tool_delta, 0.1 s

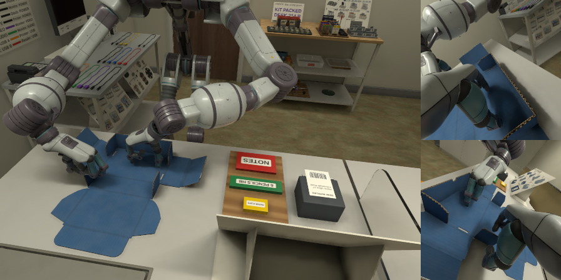R -382 642 631, 1 100 0, 98 -1 -22, 25, tips 24 27 133, 25 90 135, 9 54 93. L -219 658 725, -1 100 -1, 98 1 -21, 52, tips 23 -6 153, 21 -103 154, 8 -54 91. Base. Camera 681, 2 61 79, 100 -3 0

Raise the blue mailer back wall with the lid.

R498501501500500500501t500499499i500500500m499500500 L501502521500500500497t499496500i501498500m500500500 B500500500
